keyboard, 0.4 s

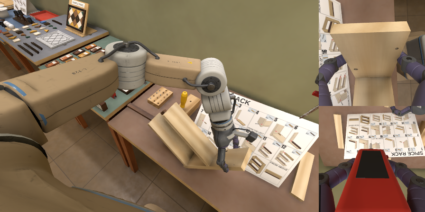R 359 206 225, 11 97 21, -80 -4 60, 34, tips 0 -27 145, 0 24 146. L 237 498 215, 38 88 -29, -61 0 -79, 72, tips 0 45 146, 0 -44 146. Base. Camera 712, 0 74 67, 100 0 0

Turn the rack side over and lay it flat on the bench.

R> d1 x15 L> d30 f24 s23 x15
